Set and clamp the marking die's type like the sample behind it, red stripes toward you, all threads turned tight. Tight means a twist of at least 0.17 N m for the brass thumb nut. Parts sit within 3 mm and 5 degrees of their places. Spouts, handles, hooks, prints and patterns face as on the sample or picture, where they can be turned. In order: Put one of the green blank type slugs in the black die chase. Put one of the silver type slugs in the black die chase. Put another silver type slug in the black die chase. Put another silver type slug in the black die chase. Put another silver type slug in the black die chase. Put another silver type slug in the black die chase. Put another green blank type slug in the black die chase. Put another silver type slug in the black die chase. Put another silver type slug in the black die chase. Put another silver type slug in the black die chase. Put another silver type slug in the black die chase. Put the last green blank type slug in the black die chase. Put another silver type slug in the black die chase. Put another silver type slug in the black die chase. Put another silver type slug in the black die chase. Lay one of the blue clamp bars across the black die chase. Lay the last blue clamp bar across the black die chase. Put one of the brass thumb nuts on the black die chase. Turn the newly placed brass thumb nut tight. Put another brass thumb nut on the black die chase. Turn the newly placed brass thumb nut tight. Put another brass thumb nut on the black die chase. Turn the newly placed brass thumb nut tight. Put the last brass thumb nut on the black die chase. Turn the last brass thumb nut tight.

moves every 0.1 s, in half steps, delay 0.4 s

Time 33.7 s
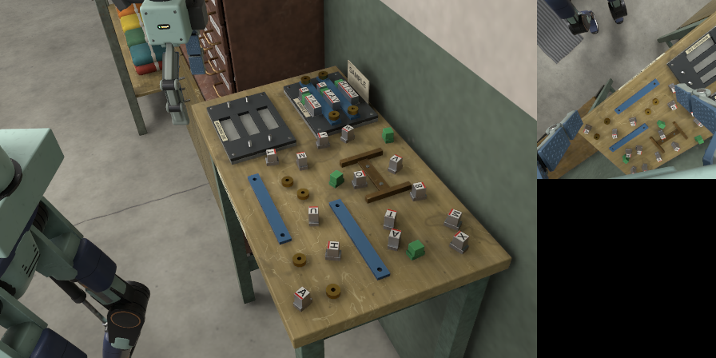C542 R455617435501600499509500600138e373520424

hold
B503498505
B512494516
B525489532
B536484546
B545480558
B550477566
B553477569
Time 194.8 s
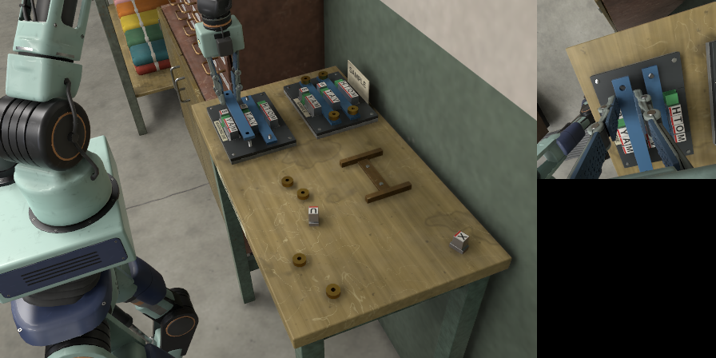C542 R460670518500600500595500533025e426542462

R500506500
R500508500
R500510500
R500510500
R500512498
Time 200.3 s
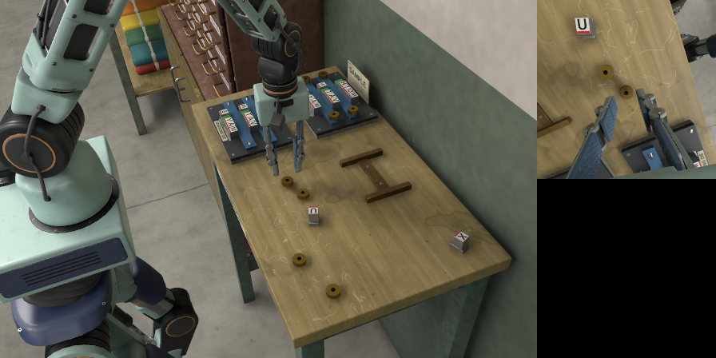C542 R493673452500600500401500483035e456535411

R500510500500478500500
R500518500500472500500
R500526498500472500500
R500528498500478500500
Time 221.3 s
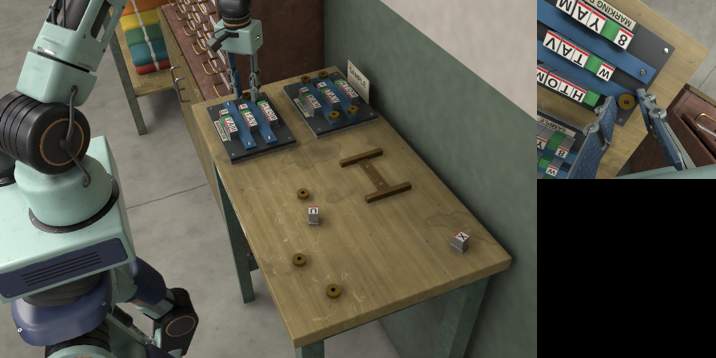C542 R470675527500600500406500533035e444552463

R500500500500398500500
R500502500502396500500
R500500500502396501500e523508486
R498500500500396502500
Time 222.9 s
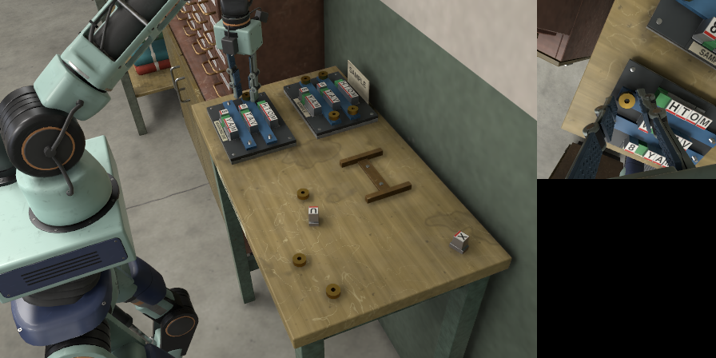C542 R470675527500600500592500460035e467563450

hold
R500500500500502500480
R500502500500508500500
R500502500500522500500
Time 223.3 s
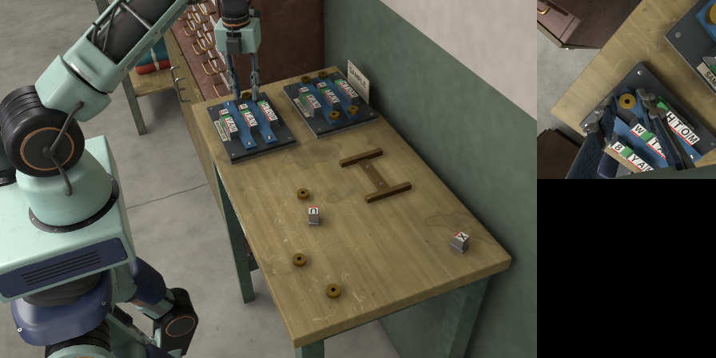C542 R470675527500600500598500479035e468564450

R498502500500556502500
R498504500498588500500
R498504500498602500500
R498504500498606500500
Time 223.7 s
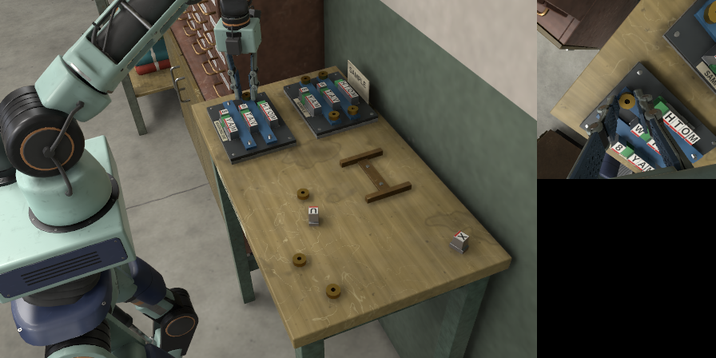C542 R470675527501600500597499477025e468564450

R498504500498606500500
R498504500498606500500
R498504500498608500500
R498504500498606499500
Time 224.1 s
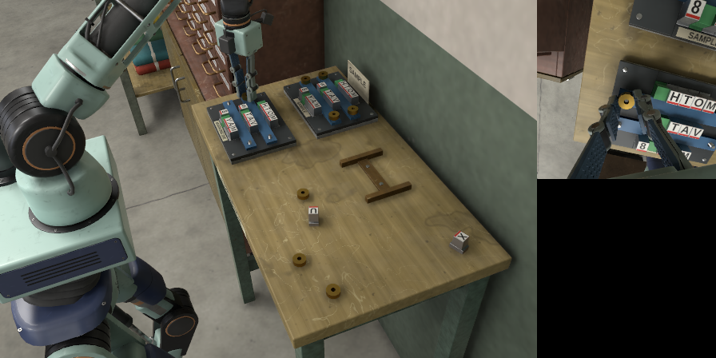C542 R470675527500600500561500421024e463559453

R498504500498606499500
R498504500498604500500
R498504500498606500500
R498504500496606501500
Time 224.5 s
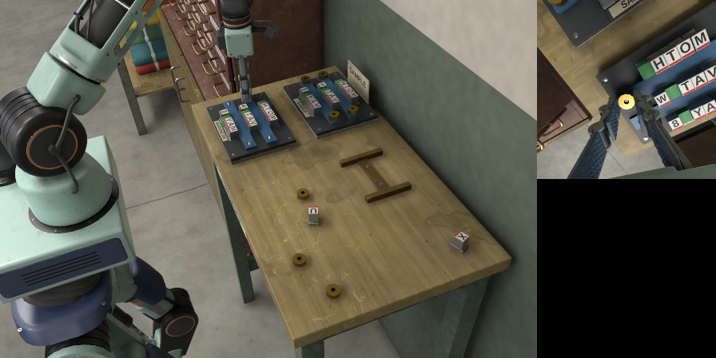C542 R470675527500600501496501400024e458556455

R498504500498604500500
R500504498498606500500
R500504498498608500500
R500504498498606500500
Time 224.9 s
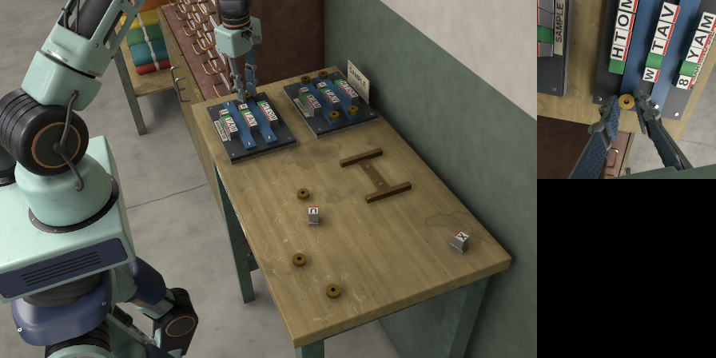C542 R470675527501600501419501442024e449553460

R500504498498608500500
R500502500498610500500
R500502502500608500500
R500502500500608500500
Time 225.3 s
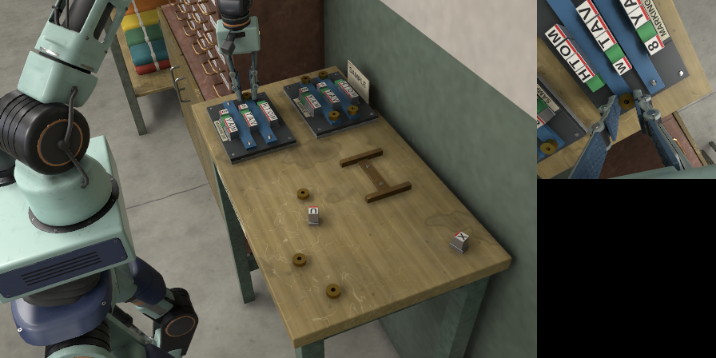C542 R470675527501600500400501507024e444551463

R500502500498608500500
R502502500498608499500
R502502500500610498500
R500502498500608498500
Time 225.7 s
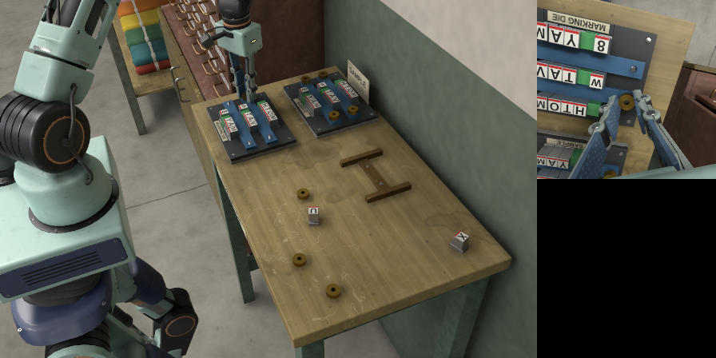C542 R470676527500600500435500576024e438551466

R502500500498606500500
R502500500498608500500
R500500500498606499500
R498500500500606498500
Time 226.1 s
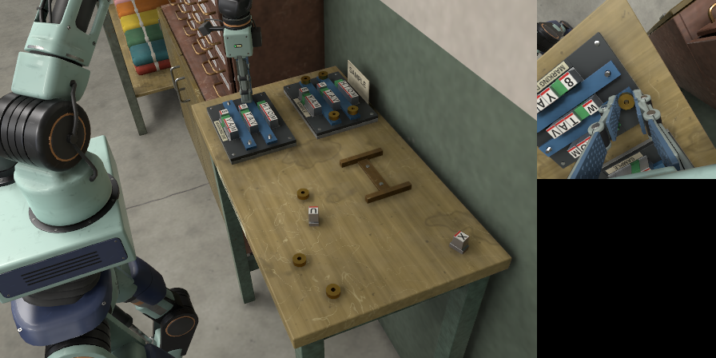C542 R470676527500600500511500599024e431551470

R500500500500606498500
R502500500500606500500
R502500501500596500500
R502500501500584500500
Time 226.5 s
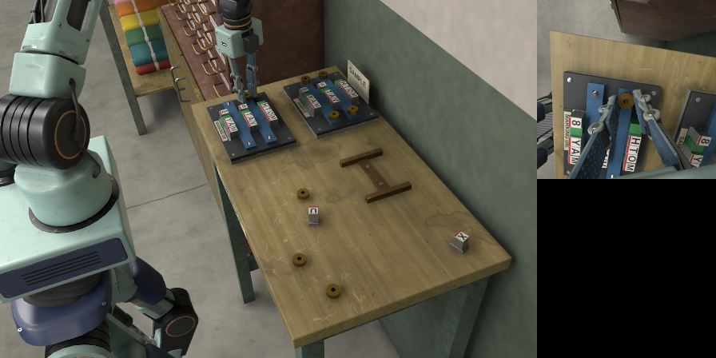C542 R470676527500600500584500554025e423553474

R502500501500564498500
R502500500498546499500
R502500500500530500500
R502500500500518500500
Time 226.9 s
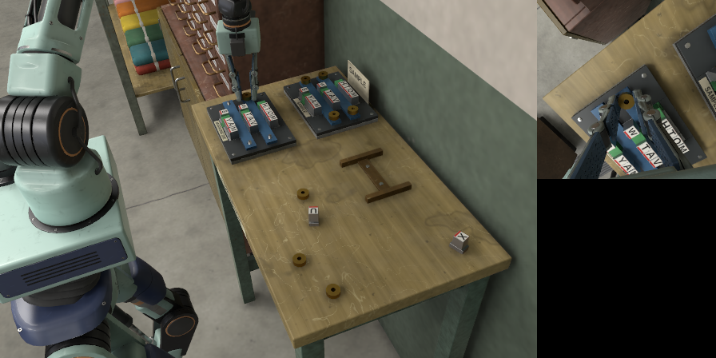C542 R470676527500600500599500483025e417555477

hold
hold
R502500500500510500500
R502500500500522500500
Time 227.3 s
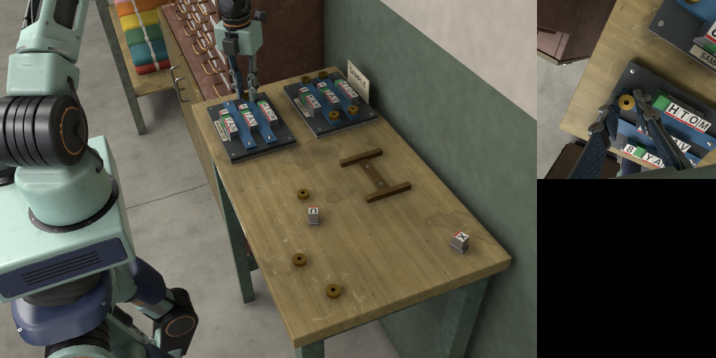C542 R470676527500600500589500455024e416556479

R503500497500544500500
R503500497500560498500e464524519
R503500497498546499500e453534526
R504500499500528498500e463532524
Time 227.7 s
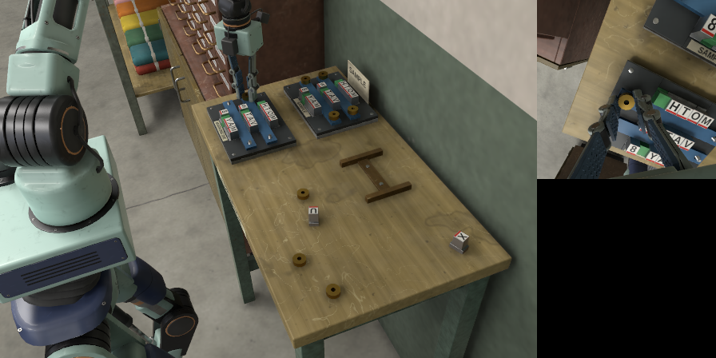C542 R470676527500600500585500447024e415557479

hold
R504500499500506498500
hold
hold
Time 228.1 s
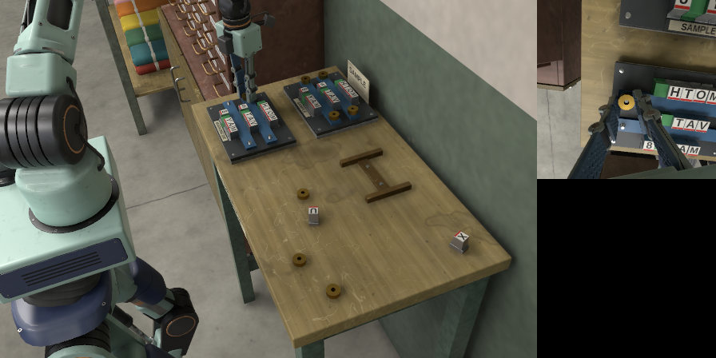C542 R469676527500600500565500424024e409561482

R504500499500502500511
hold
hold
hold
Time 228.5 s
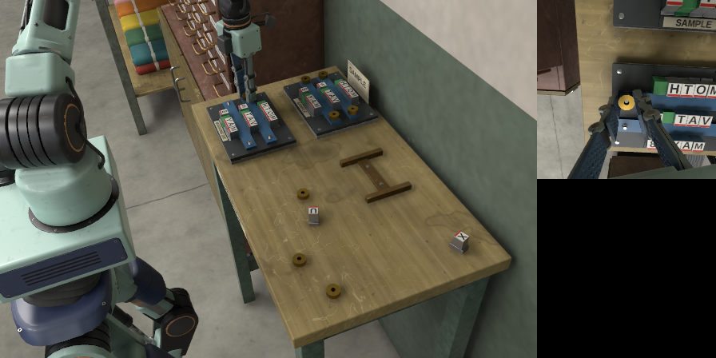C542 R469676527500600500561500421024e407563483

R498500499
R498490499
R500480500e491496498
R503472495500494500500
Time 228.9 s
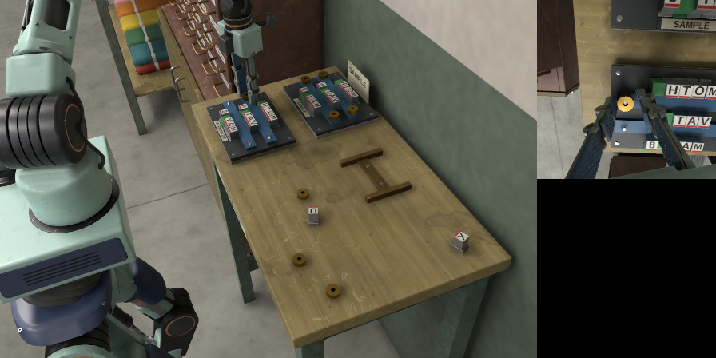C542 R470676527500600500561500420035e407563483

R503472487500486500500
R508480475500472500500
R513494462500460500500
R519500450500448500500
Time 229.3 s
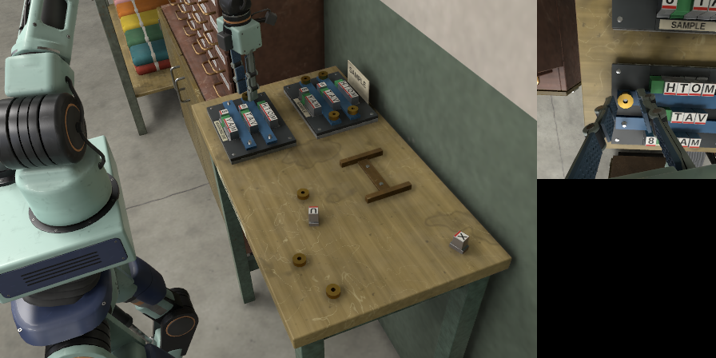C542 R470673527500600500561500421035e406562483

R521500443500440500500
R522498439498434500500
R522500441498434500500
R522500441500434500500
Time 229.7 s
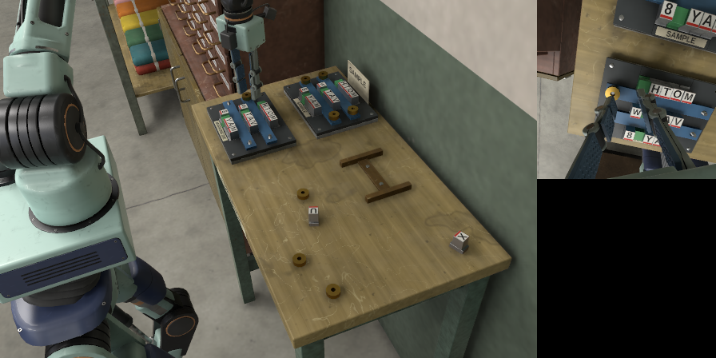C542 R472670520500600501578500438035e407557480

R522500441500436500500
R522500439500436500500
R520500441500436500500
R520498441500434500500
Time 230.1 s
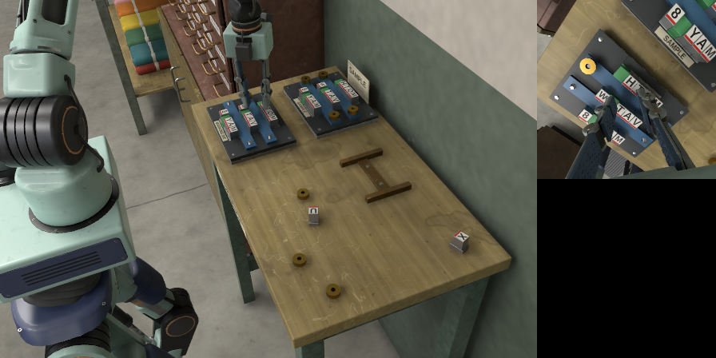C542 R477670507500600500598500482035e414549473

R520498441500436500500
R522500439500436500500
R522500439500434500500
R522500441500434500500
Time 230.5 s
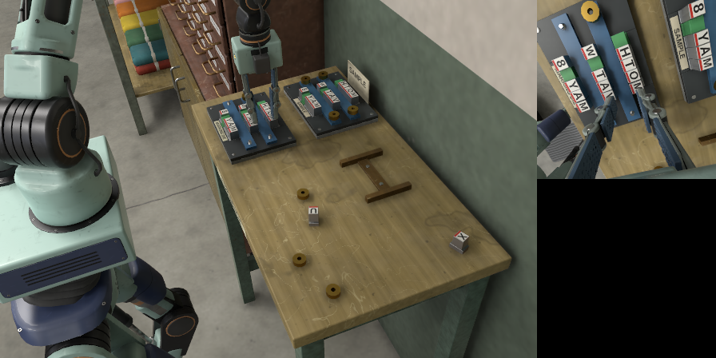C542 R482669494500600500595500531035e421543465

R522500441498436500500
R522500439498434500500e525490467
R522500441500434500500e524490465
R520500441500436500500
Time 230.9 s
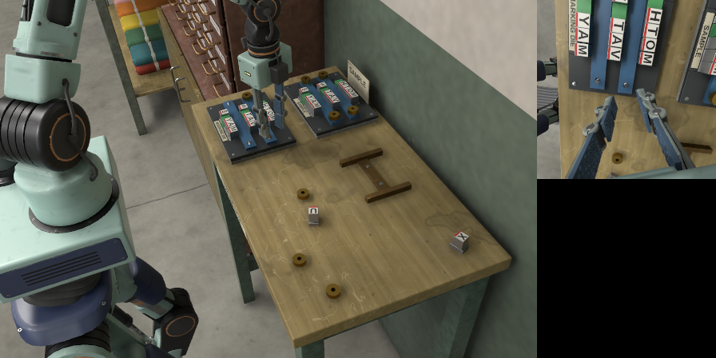C542 R487669481500600501569499572035e429538456

R522500441500436500500
R522500441500436500500
R520500441500436500500
R522500441500434500500
